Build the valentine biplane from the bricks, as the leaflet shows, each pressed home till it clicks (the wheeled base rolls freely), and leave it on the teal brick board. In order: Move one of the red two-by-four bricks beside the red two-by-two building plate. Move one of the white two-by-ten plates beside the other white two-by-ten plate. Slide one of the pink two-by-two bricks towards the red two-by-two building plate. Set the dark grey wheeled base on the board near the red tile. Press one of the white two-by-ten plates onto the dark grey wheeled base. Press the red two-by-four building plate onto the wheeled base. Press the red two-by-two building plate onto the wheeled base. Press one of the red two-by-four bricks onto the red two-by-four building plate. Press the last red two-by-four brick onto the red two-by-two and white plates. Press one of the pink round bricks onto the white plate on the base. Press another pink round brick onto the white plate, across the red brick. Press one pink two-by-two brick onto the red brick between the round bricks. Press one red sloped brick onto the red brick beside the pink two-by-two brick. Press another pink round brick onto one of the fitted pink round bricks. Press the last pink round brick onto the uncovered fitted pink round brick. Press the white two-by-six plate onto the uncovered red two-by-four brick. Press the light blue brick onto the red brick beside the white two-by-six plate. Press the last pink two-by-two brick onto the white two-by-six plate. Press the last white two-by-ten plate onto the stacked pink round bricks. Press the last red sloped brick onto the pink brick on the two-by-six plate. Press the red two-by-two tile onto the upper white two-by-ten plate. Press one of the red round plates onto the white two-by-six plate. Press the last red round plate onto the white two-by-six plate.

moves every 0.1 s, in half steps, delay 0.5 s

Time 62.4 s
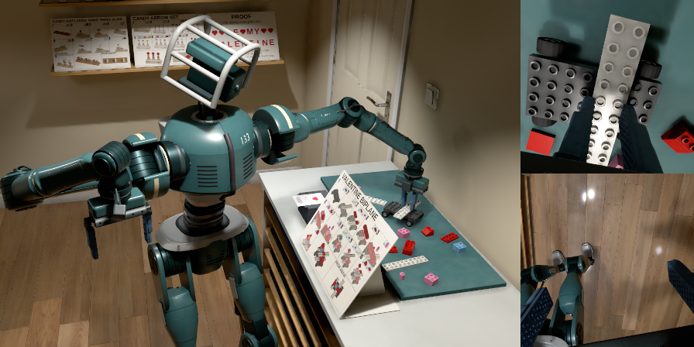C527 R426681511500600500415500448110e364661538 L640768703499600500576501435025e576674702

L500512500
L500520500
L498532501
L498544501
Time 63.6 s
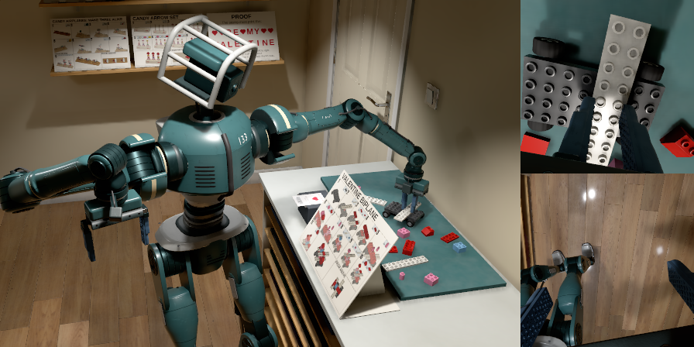C527 R424682510500600500415500448110e364661538 L640770702500600500576500436025e579675699

L500500500500500500510
L500500500500500500509
hold
hold
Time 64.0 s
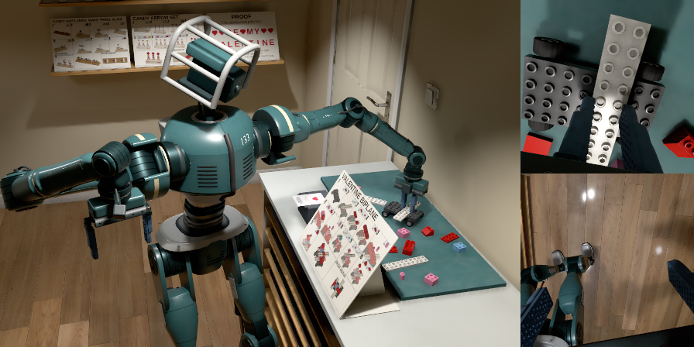C527 R426681511500600500415500448110e364661538 L640770702500600500576500435025e577674701

L500498500
L504484494
L510470484501502497516
L527472460505506493500
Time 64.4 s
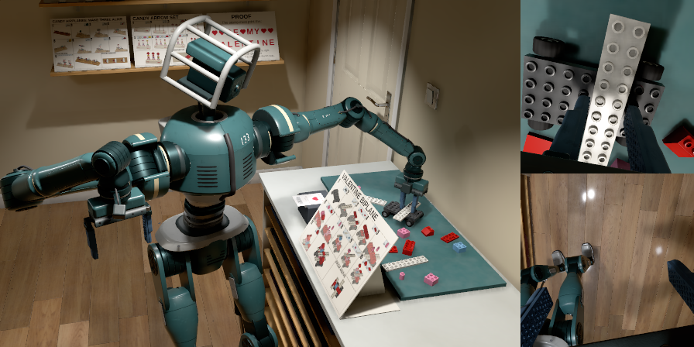C527 R426681511500600500415500448110e364661538 L640770702500600500576500435034e577674701

L545484436511510490500
L556498418514514487500
L559506416517516485500
L560508418518516482500
L560508418517516481500
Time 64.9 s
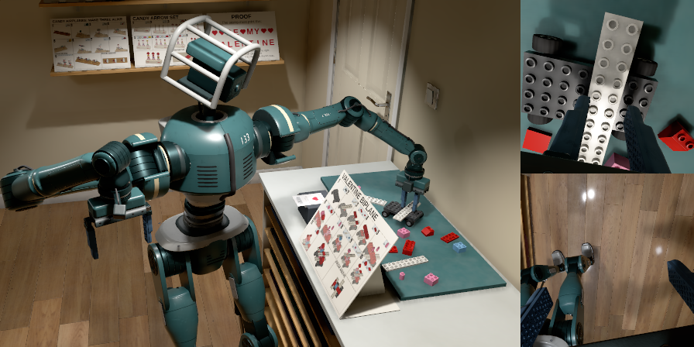C527 R426681511500600500415500448110e364661538 L641767701500600500576500435037e576673702

L555510425515516481500
L546510435514516482500
L534512455509512487500
L522514472505506491500
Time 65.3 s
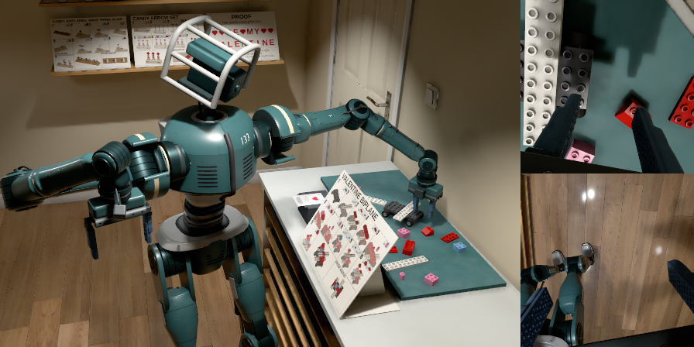C527 R426681511500600500415500448110e364661538 L651765686510599510569500428050e582674694

L510510489
L503504496500502500500
hold
hold
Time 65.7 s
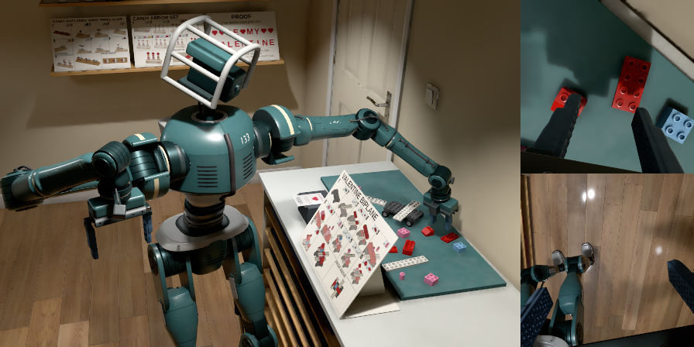C527 R426681511500600500415500448110e364661538 L663767670524595519561501420050e588677682

L502514504
L506528508500502500500
L509534509
L510532506
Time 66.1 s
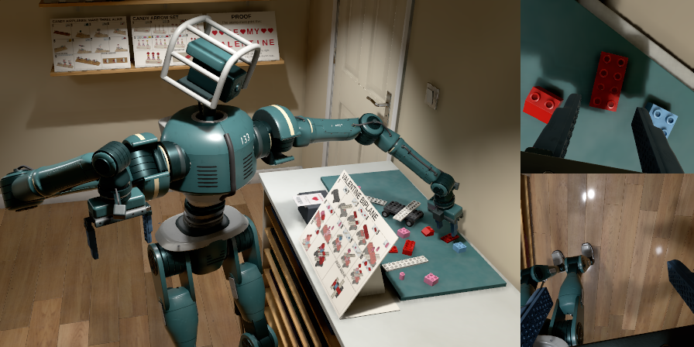C527 R426681511500600500415500448110e364661538 L666769666528594520558500419050e590679678

L506524504
L505518502
L505510502
L503506501e502502490
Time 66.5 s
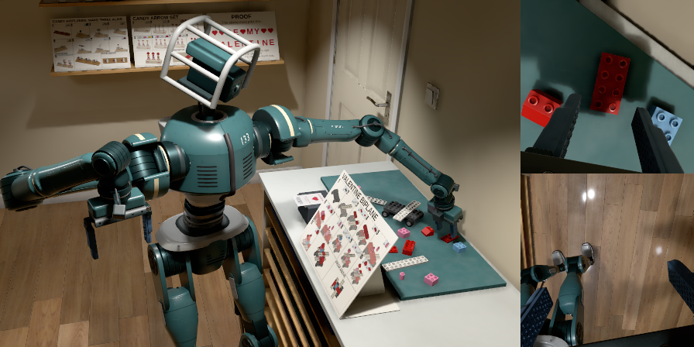C527 R426681511500600500415500448110e364661538 L666772667528594520557500418050e590681676

L500502500e503494492
Le501496497
hold
L499500503500500500471
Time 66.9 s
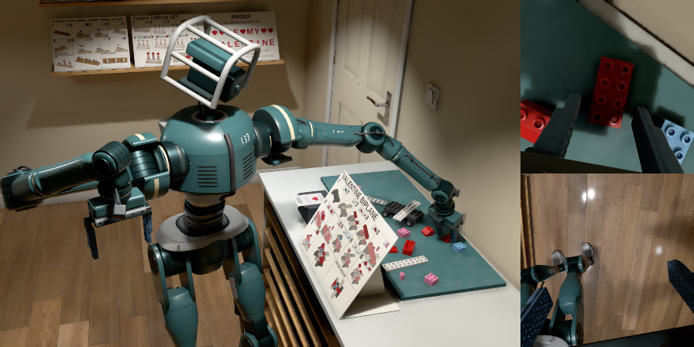C527 R426681511500600500415500448110e364661538 L668777668528594520557500418050e591685671

hold
L500500500
hold
hold
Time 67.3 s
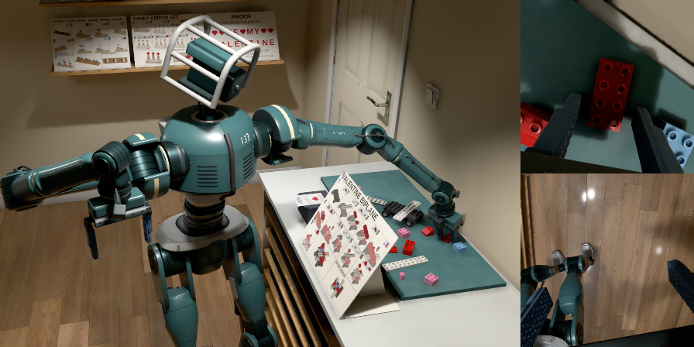C527 R426681511500600500415500448110e364661538 L668778668528594519557500418050e592685670

hold
hold
hold
L485492492500504500500
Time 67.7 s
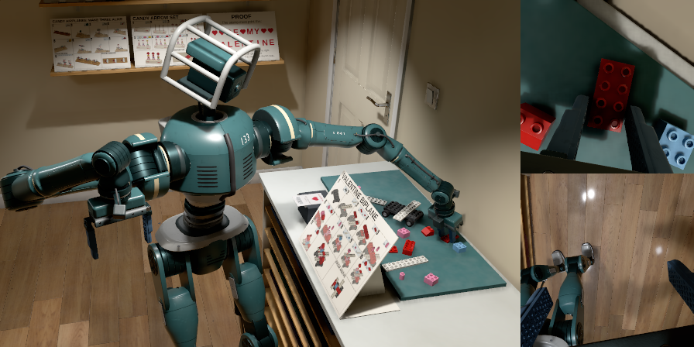C527 R426681511500600500415500448110e364661538 L668778668528594519557500418032e591685670

L465484483500508500500
L441486475500514500500
L421494465500518500500
L416500459500522500500
L424502463500522500500
L443508474500518500500
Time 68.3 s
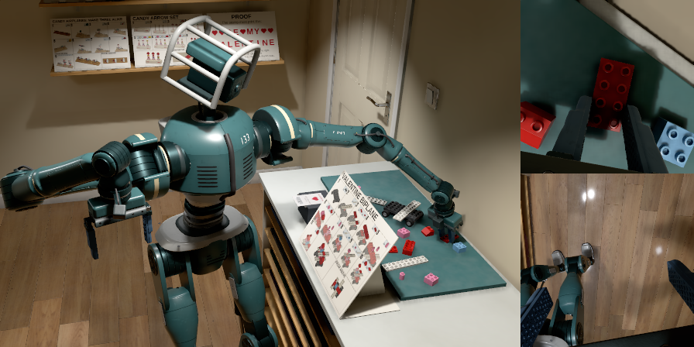C527 R426681511500600500415500448110e364661538 L667778667528594519556500417031e591683672

L464514484501510502500
L483514493499504503500
L496510497
hold
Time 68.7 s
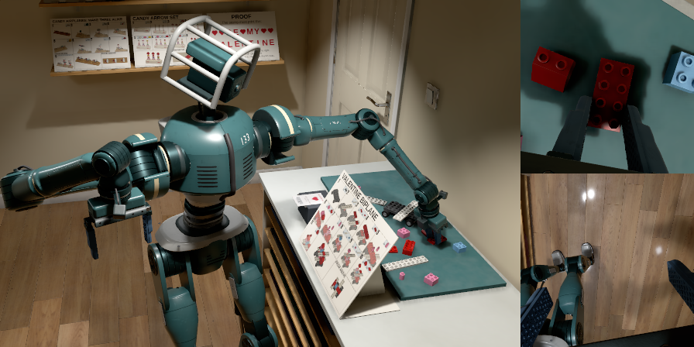C527 R426681511500600500415500448110e364661538 L652776660531594516545500411031e587677685

hold
hold
L500502500500500500513
hold
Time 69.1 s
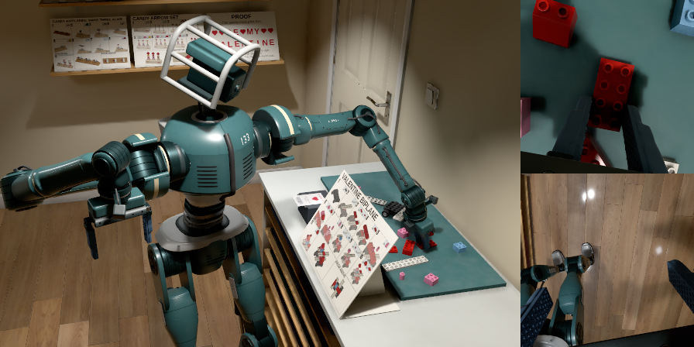C527 R426681511500600500415500448110e364661538 L644778656532594513537500407031e585676688

hold
hold
L498490501
L496472500499500503500
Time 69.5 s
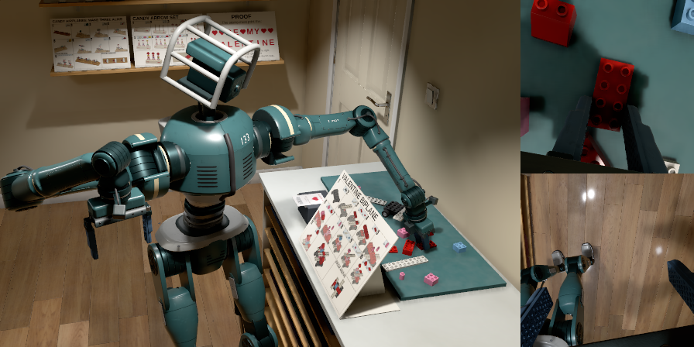C527 R426681511500600500415500448110e364661538 L644778656532594512537500407032e586676688

L501462502496500515500
L512464506488500535500
L520478508482500544500
L517492503481502538500
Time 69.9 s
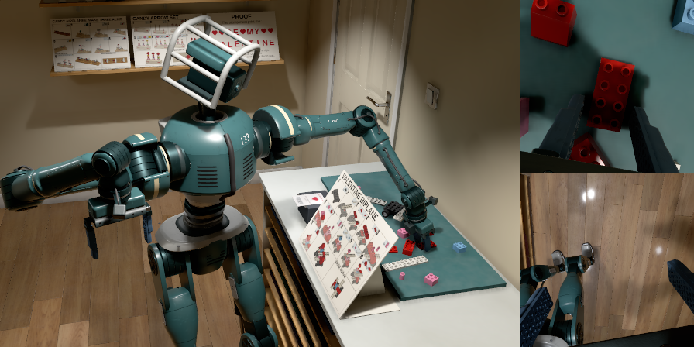C527 R426681511500600500415500448110e364661538 L644778656532594512537500407044e586676688

L511504499488502526500
L504504498494500512500
hold
L500500500500500500500
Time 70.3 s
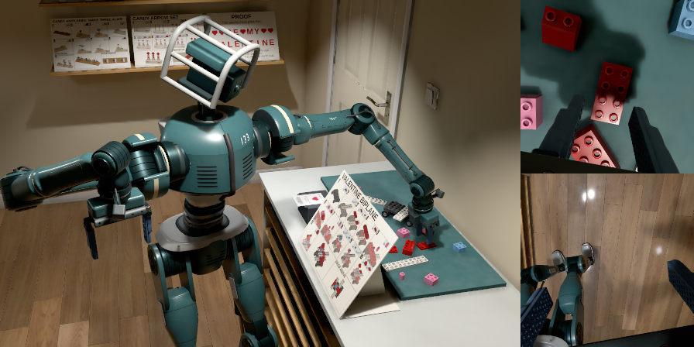C527 R425681511500600500415500448110e364661538 L645771658516598507538501407044e585675690

L500500500
L500504500
L501516502
L501524502
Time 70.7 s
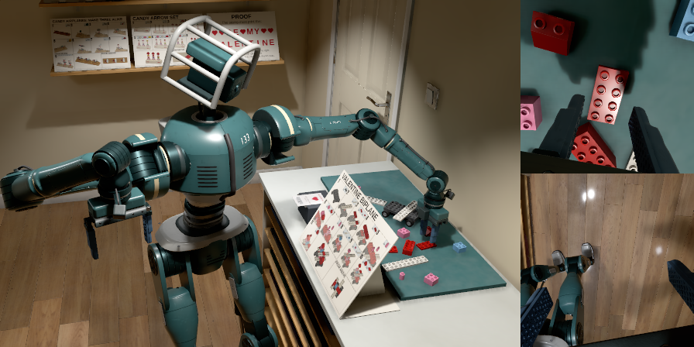C527 R426681511500600500415500448110e364661538 L647771658500600500537500407044e588677683

L501528502
L500522500
L500514500
L502506499
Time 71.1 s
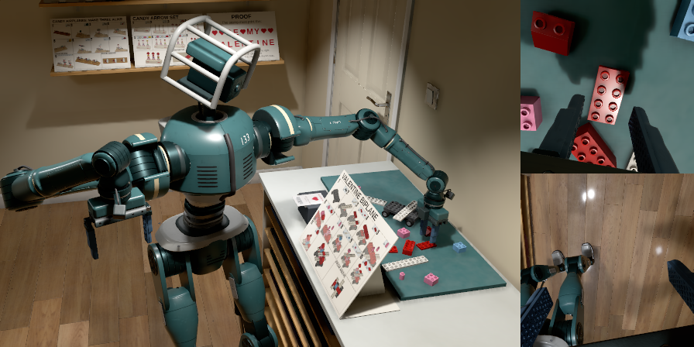C527 R426681511500600500415500448110e364661538 L647772658500600500537500407044e588677683

L500504500
hold
L500500500
L500500500500502500471
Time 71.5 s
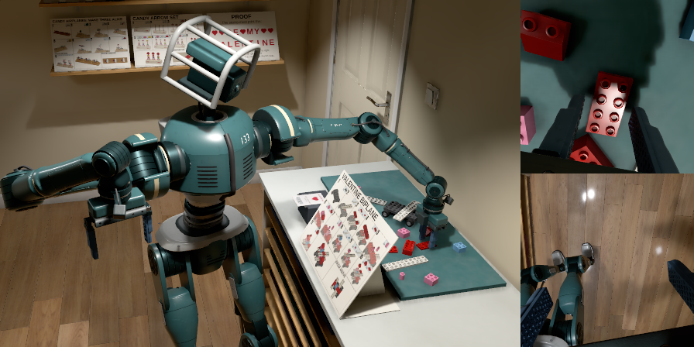C527 R426681511500600500415500448110e364661538 L647777658500600500537500407044e589679680

hold
L500500500500500500500
hold
hold
hold
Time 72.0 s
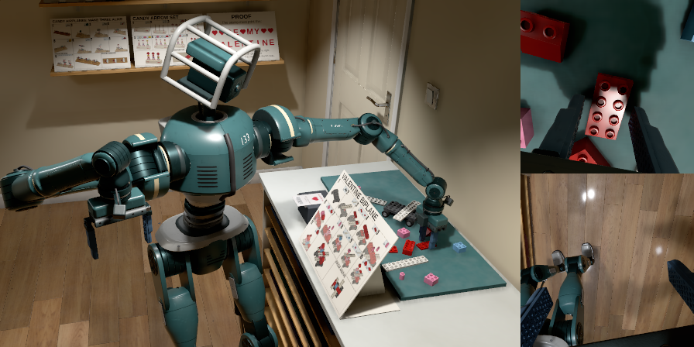C527 R426681511500600500415500448110e364661538 L647778658500600500537500407044e589679679

hold
hold
L500476500
L496450506500502500500
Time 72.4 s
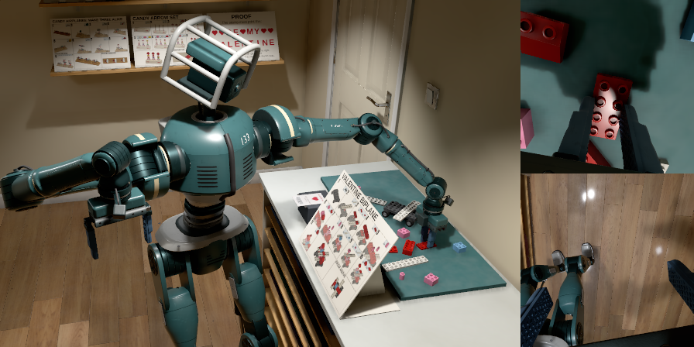C527 R426681511500600500415500448110e364661538 L647778658500600500536500407025e589679679

L488438535500512500500
L479442566500526500500
L471458592500546500500
Re500498500 L467476602500562500500e451488573
L465488608500570500500
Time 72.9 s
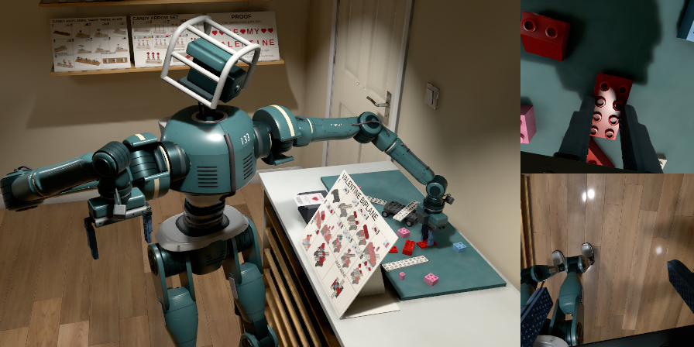C527 R426681511500600500415500448110e364661538 L647775658500600500536500407025e589679680

L463492607500572500500
L464494609500570500500
L466494605500570500500
L468502600500564500500
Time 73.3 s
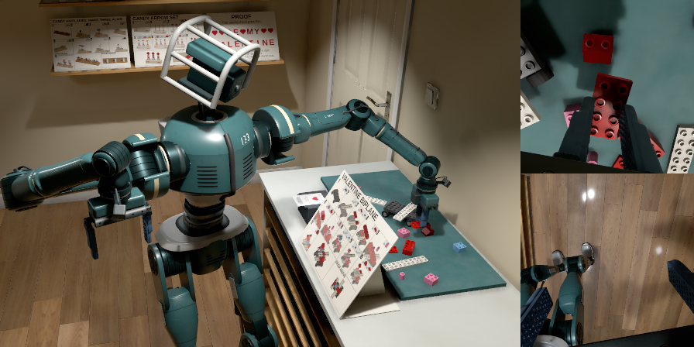C527 R426681511500600500415500448110e364661538 L642764673501600500512500401025e582673695

Re500500500 L473510586502552499500e468510526
L484524554502530499500
L492530524501512502500
L500522504501504502500
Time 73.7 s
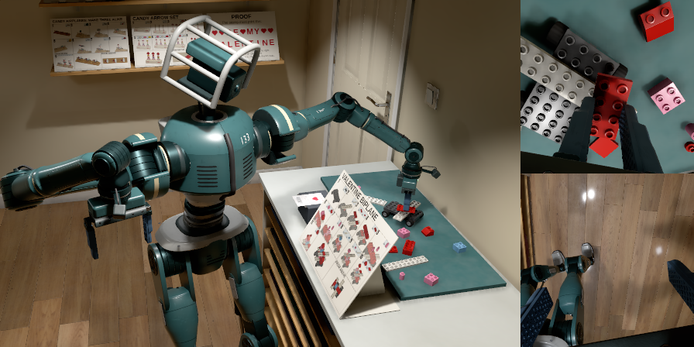C527 R426681511500600500415500448110e364661538 L635762696500600499462500408025e571672707

hold
L500500500
hold
hold
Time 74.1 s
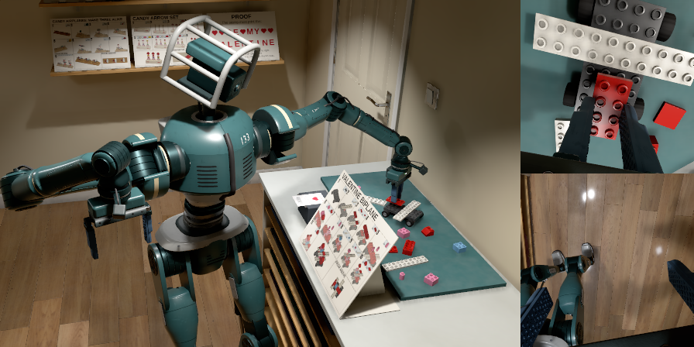C527 R425681511500600500415500448110e364661538 L630765711500600500436500424025e564673713

L503502496
L504502494500498500500
L504504494
L503504496
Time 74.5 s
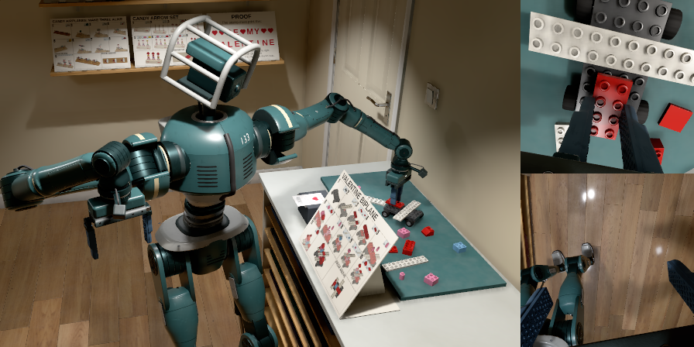C527 R426681511500600500415500448110e364661538 L630767711500600500435500424025e565674712

L501506497
L500506500
L500506500
L500504500
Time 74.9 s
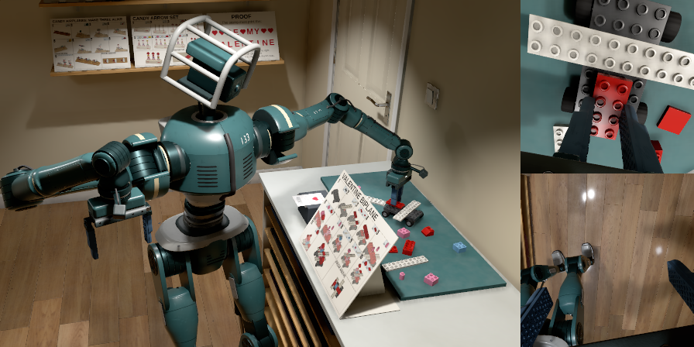C527 R426681511500600500415500448110e364661538 L630767710500600500435500424025e566674712

hold
hold
L500510500
L500520500
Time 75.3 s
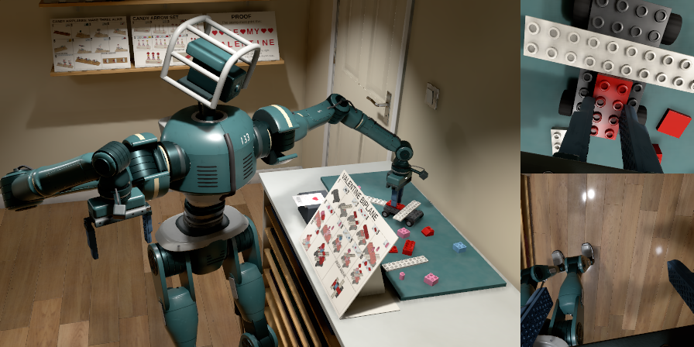C527 R426681511500600500415500448110e364661538 L630768710500600500435500424025e566674711

L498532501
L498542501
L497540504
L497536504
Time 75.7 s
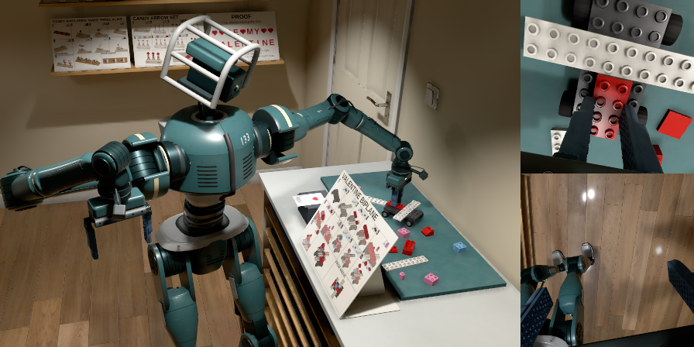C527 R426681511500600500415500448110e364661538 L631769710500600500435500424025e567675711

L495522503
L495506504
L496504502
L498502501
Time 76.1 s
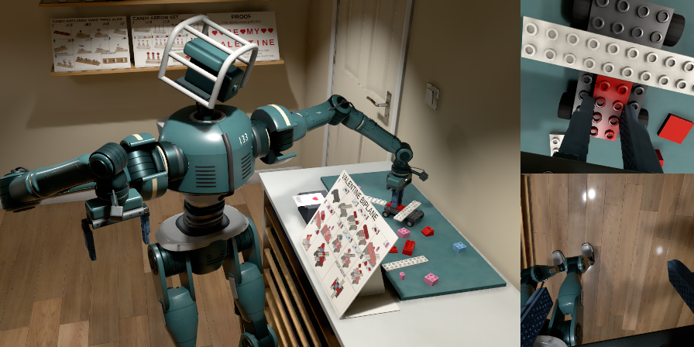C527 R424682510500600500415500448110e364660538 L631770710501600500436501424025e568675710

hold
hold
L498502501500500500510
L500502500500500500509
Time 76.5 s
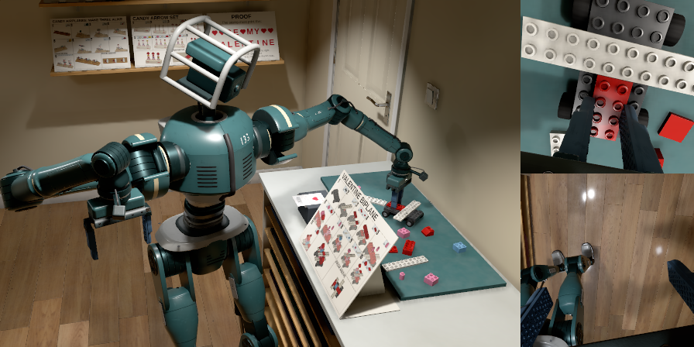C527 R426681511500600500415500448110e364661538 L631770710500600500435500424025e567675710

hold
L501504502
L500498500
L497480499
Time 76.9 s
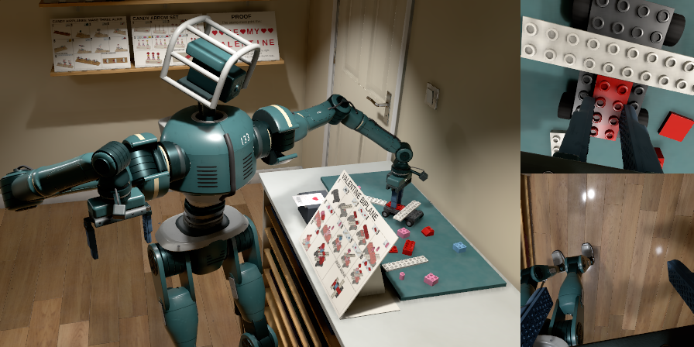C527 R426681511500600500415500448110e364661538 L631770710500600500435500424025e567675711

L493462495500498500511
L485460469500494500500
L479468434500488500500
L477486411500478500500
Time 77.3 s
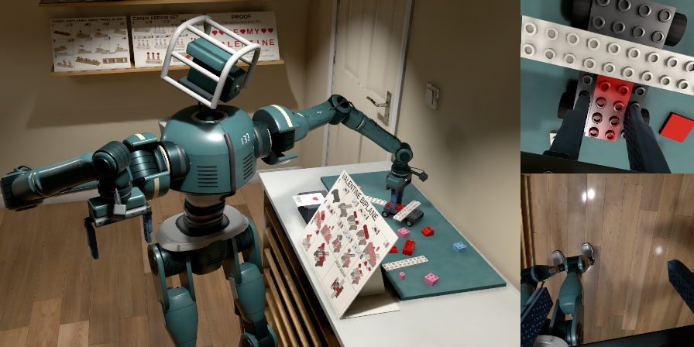C527 R426681511500600500415500448110e364661538 L631770710500600500435500424034e567675710

L478500404501470502500
L479508401499466503500
L479508401498464501500e516504488
L476508400500464500500
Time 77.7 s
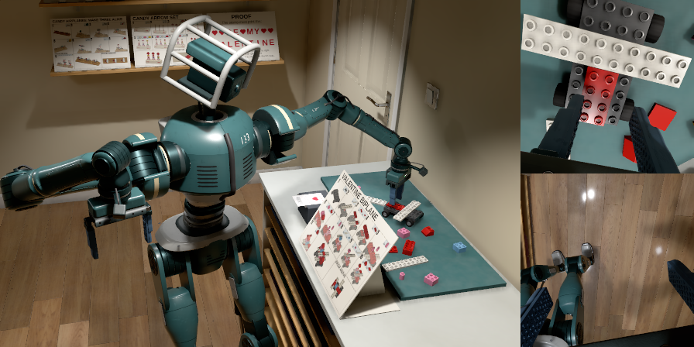C527 R426681511500600500415500448110e364661538 L628763706500600500438500422045e564672713

L477508402500464500500
L478512400498464501500
L480512403498464501500
L481516414500468500500
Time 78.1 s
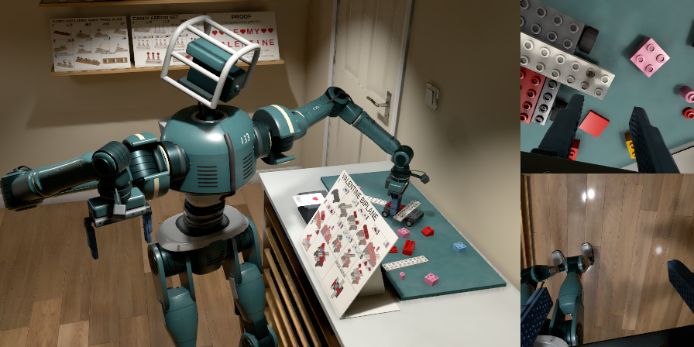C527 R426681511500600500415500448110e364661538 L624763685500600500456500410045e565668712

L483520428500476500500
L489524454500486500500
L495526480
L499518494
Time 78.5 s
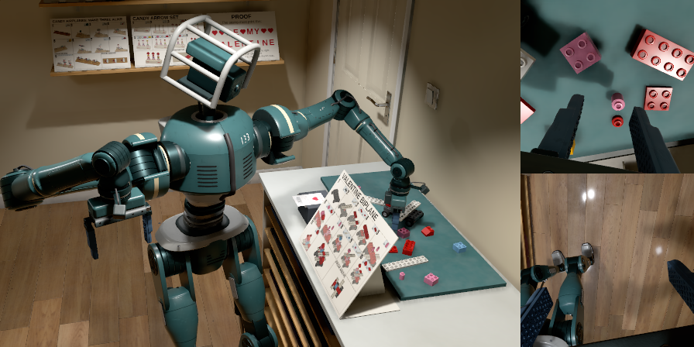C527 R426681511500600500415500448110e364660538 L619765664500600500481500402045e571669707

hold
L500500500
hold
L500502500
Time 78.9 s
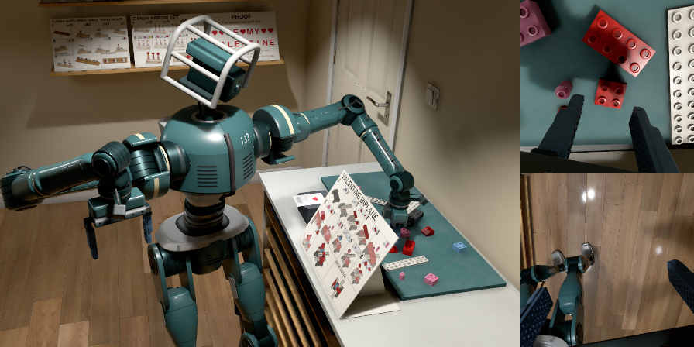C527 R426681511500600500415500448110e364660538 L616770651500600500495500400045e577671700

L502512499500498500500
L502524499
L502528499
L500524500
L500516500
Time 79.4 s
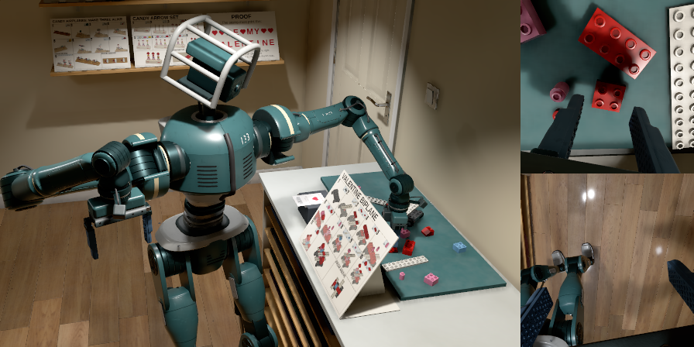C527 R426681511500600500415500448110e364660538 L616771651500600500495500400045e578672699

L500510500
hold
hold
L500500500500500500470
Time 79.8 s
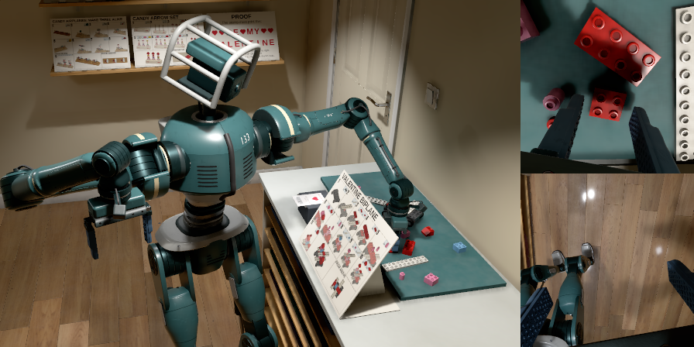C527 R426681511500600500415500448110e364660538 L616776651500600500496500400045e580673697

hold
hold
hold
hold
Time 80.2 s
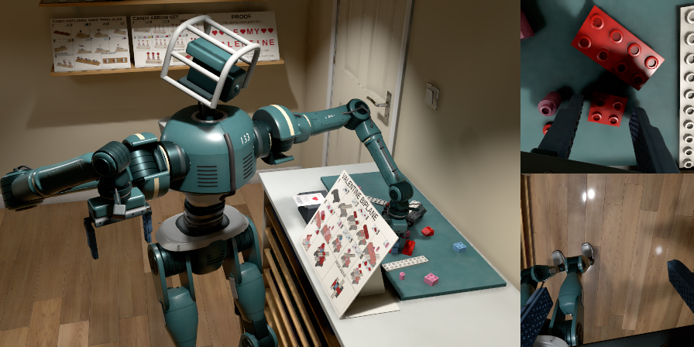C527 R426681511500600500415500448110e364660538 L616778651500600500496500400045e581673695

hold
hold
hold
L501476502
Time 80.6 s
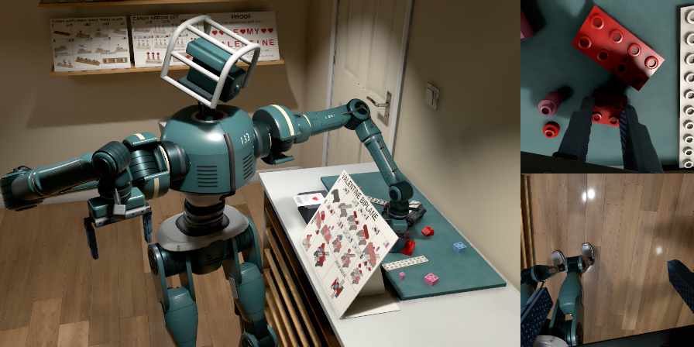C527 R426681511500600500415500448110e364660538 L616778651500600500496500400025e581673695

L503454505
L518440527500506500500
L534444552500514500500e470494539
L550462576498526501500
L557482586498536501500
L560494591500540500500
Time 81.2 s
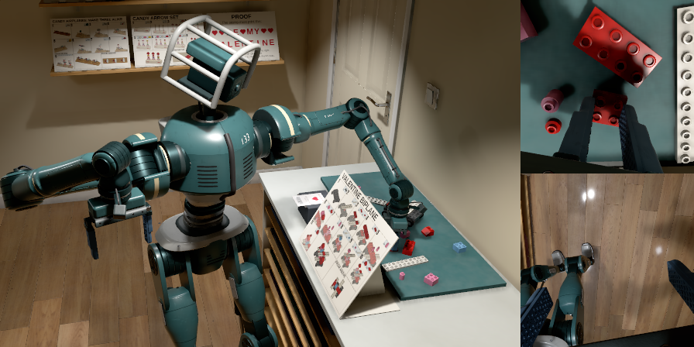C527 R426681511500600500415500448110e364660538 L616774651500600500496500400025e581673696

L560498591502542499500
L560498591501544497500
L561498588501544497500
L556502584502540499500
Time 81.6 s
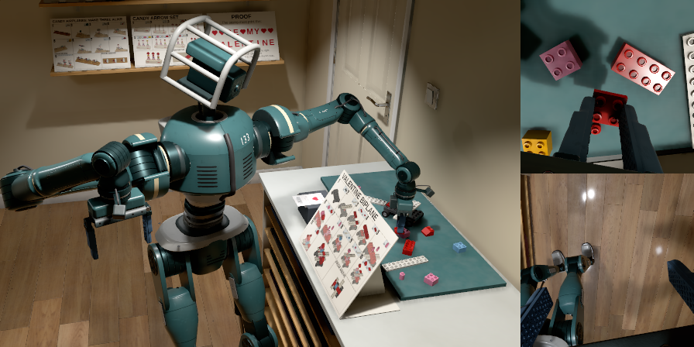C527 R426681511500600500415500448110e364661538 L624765663500600499482499402025e575671703

L548506572500536500500
L535514550499524498500
L520518528501512497500
L508514512
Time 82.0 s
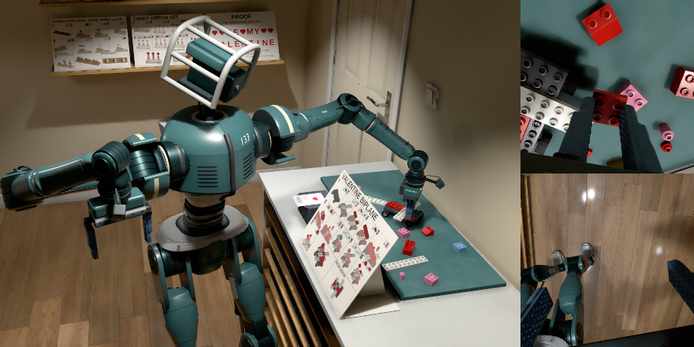C527 R426681511500600500415500448110e364661538 L637764682500600499454499411025e575671703

hold
hold
hold
L499502503
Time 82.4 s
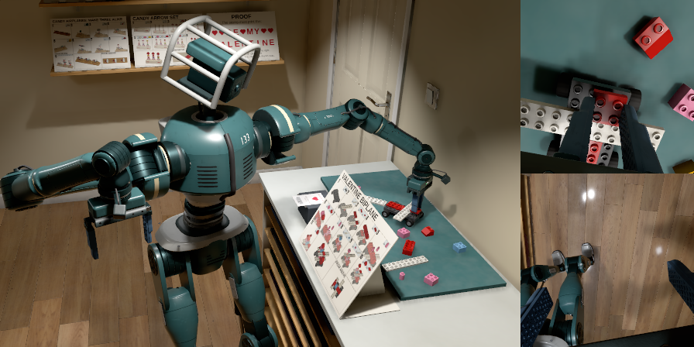C527 R426681511500600500415500448110e364661538 L646766696500600499436499423025e580674697

L497506504501500502500
L498506501
L500506500
L500506500
L500506500
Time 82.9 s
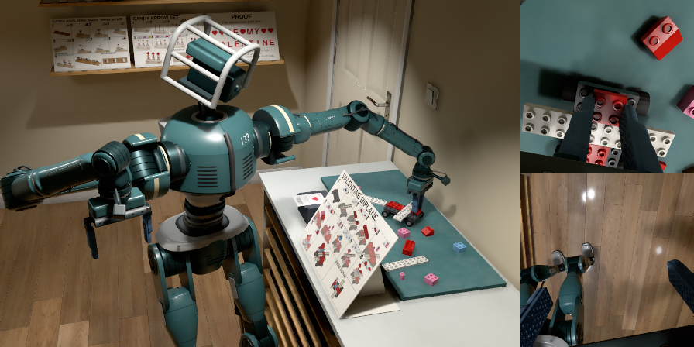C527 R426681511500600500415500448110e364661538 L646767697500600500435500424025e581674695

hold
hold
hold
L500508500
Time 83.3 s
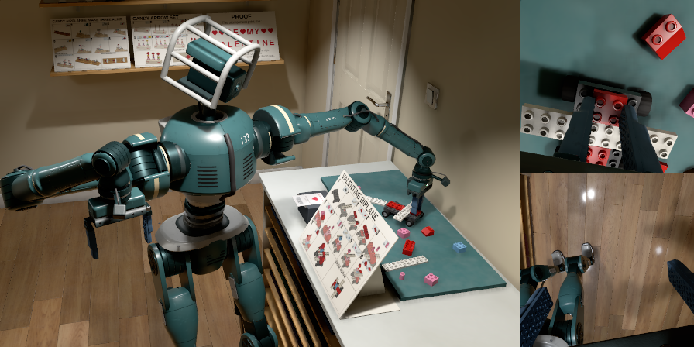C527 R426681511500600500415500448110e364661538 L646768697499600500435500424025e582675694

L500514500
L500522500
L500526500
L498526501
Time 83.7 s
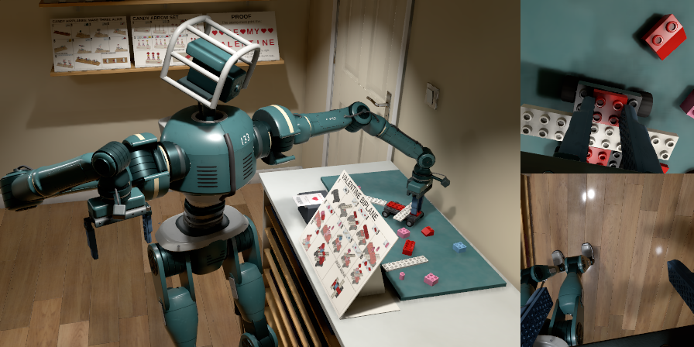C527 R426681511500600500415500448110e364661538 L646769697499600500435500424025e582675694

L500522500
L498512501
L498502501
L498500501
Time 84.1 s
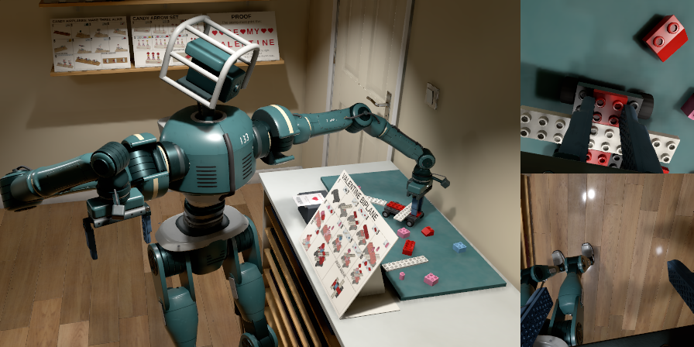C527 R425681511500600500415500448110e364661538 L646770697500600500435500424025e583675692

hold
hold
hold
L500500500500500500510
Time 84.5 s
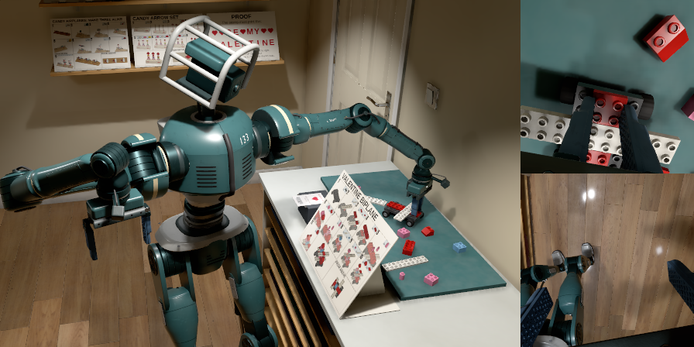C527 R425682511500600500415500448110e364661538 L646770697500600500435500424025e583676692

L500500500500500500509
hold
hold
L500496500
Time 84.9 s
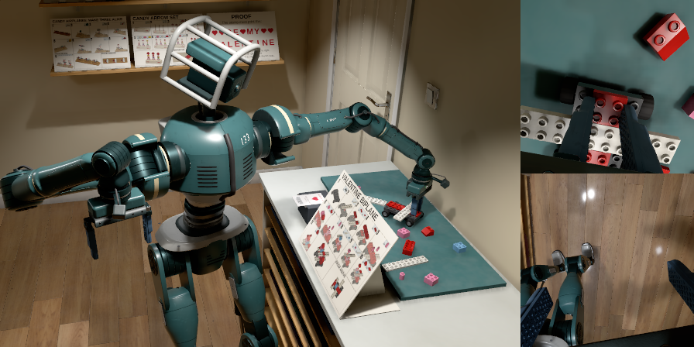C527 R426681511500600500415500448110e364661538 L646770697499600500435500424025e583675693

L501480497
L501462488500502500511
L493464468500510500500
L483476446500522500500e484484523
